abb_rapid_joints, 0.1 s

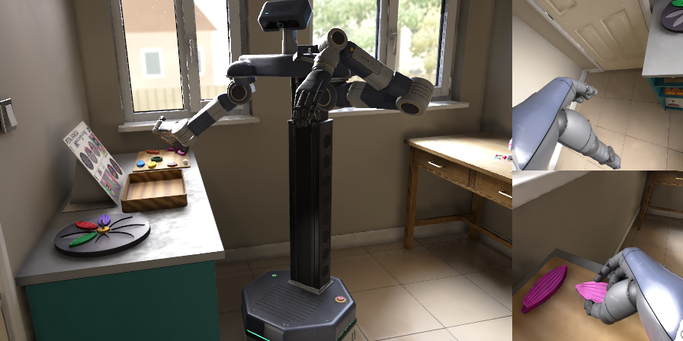R joints 62 57 67 48 -101 -67 132, -51 -764 25, -32 -53 -79, -86 51 0, 17, tips 15 24 124, 15 69 125, 7 43 71, -10 40 63, -21 39 57. L joints 79 95 -47 116 91 -97 37, 394 296 344, 0 0 -100, -100 0 0, 96, tips 15 12 123, 21 -106 124, 4 -106 125, -13 -107 122, -28 -104 102. Torso joints 555. Base. Camera 1420 916 547, -75 -60 -28, -61 79 -4
T_ROB_R: MoveAbsJ [61.8,56.8,67.4,48.4,-101.4,-66.7,132.3], vmax, fine, tool0;
T_ROB_R: g_MoveTo 17.4;
T_ROB_R: Set_thumb [15.2,23.8,124.1];
T_ROB_R: Set_index [15.4,69.0,124.9];
T_ROB_R: Set_middle [6.7,43.4,71.0];
T_ROB_R: Set_ring [-9.6,40.0,63.2];
T_ROB_R: Set_little [-21.1,39.4,57.0];
T_ROB_L: MoveAbsJ [79.4,94.7,-47.2,115.9,90.5,-97.0,37.1], vmax, fine, tool0;
T_ROB_L: g_MoveTo 96.0;
T_ROB_L: Set_thumb [15.1,12.0,123.1];
T_ROB_L: Set_index [21.1,-105.7,124.2];
T_ROB_L: Set_middle [4.0,-106.2,125.3];
T_ROB_L: Set_ring [-12.5,-106.9,121.5];
T_ROB_L: Set_little [-28.1,-104.4,102.2];
Set_torso [554.8];
Set_base [0.0,0.0,0.0];

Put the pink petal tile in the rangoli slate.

T_ROB_R: MoveAbsJ [59.9,57.2,67.5,51.6,-100.7,-67.2,129.6], vmax, fine, tool0;
T_ROB_R: g_MoveTo 2.7;
T_ROB_R: Set_thumb [16.2,39.6,120.3];
T_ROB_R: Set_index [17.3,53.2,121.0];
T_ROB_R: Set_middle [6.7,43.4,68.6];
T_ROB_R: Set_ring [-9.6,40.4,61.1];
T_ROB_R: Set_little [-20.2,40.4,55.0];
T_ROB_L: MoveAbsJ [79.4,94.7,-47.2,115.9,90.5,-97.0,37.0], vmax, fine, tool0;
